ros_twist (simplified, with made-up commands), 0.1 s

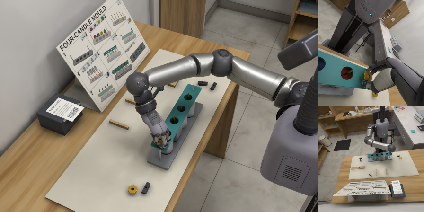R 441 62 126, 0 0 -100, -87 49 0, 22, tips 13 23 104, 20 57 105, 5 57 105, -9 36 47. Base. Camera 123 739 1063, 30 -63 -72, -90 -43 0

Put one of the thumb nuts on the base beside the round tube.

twist: {linear: {x: 0.000, y: 0.000, z: 0.000}, angular: {x: 0.00, y: 0.00, z: -2.06}}
gripper: {position: 0.007}
thumb: {thumb_x: 0.000, thumb_y: 0.000, thumb_z: 0.000}
index: {index_x: 0.000, index_y: 0.000, index_z: 0.000}
middle: {middle_x: 0.000, middle_y: 0.000, middle_z: 0.000}
ring: {ring_x: 0.000, ring_y: 0.000, ring_z: 0.000}
cmd_vel: {linear: {x: 0.000, y: 0.000}, angular: {z: 0.00}}
